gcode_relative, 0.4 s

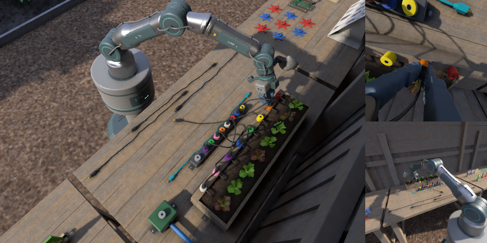R 759 344 114, 39 10 -92, -10 99 7, 13. Base. Camera 944 -373 987, -38 34 -86, 68 73 -1

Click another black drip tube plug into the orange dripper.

G91 G1 X-1.1 Y-0.9 Z-2.4 A-0.3 B0.3 C-0.1 S28.0
